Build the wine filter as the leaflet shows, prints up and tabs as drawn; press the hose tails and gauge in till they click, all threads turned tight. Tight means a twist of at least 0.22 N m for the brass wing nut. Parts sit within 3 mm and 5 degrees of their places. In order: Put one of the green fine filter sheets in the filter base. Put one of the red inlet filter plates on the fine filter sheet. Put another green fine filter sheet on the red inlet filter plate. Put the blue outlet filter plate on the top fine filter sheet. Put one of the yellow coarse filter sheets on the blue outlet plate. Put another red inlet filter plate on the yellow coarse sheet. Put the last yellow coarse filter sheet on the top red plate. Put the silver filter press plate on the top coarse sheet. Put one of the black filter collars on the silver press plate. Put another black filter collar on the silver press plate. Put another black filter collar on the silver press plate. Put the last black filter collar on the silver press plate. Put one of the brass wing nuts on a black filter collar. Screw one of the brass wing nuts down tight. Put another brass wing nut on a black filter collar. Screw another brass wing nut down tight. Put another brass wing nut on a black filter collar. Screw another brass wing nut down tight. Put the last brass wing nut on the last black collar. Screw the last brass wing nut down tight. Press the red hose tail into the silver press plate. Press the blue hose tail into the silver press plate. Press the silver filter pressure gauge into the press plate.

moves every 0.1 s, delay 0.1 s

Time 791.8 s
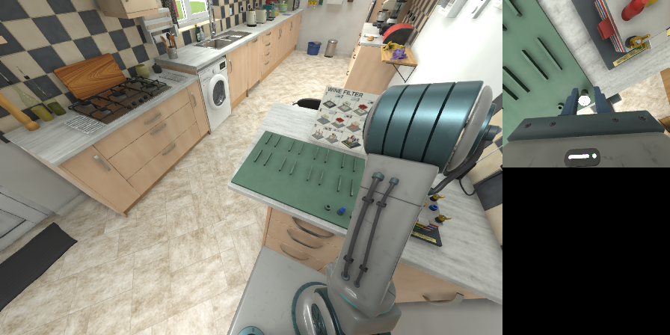C549 R613638331500600500556500417028e550530294

R451517497500518500500e472497492
R455515497500517501500
R464512498500513501500
R474509498500509500500
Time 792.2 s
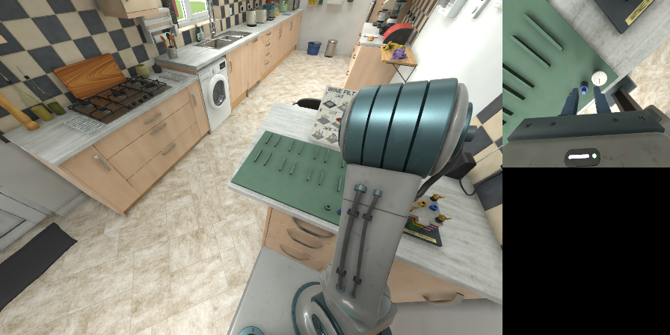C549 R595644330500600500536500407028e540529291

R487505499
hold
R500500500
hold
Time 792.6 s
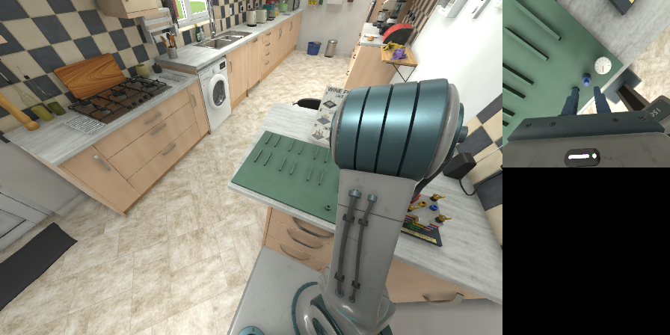C549 R592645329500600500532500405028e538529290

hold
R502509500
R505519500500501500500
R505527500
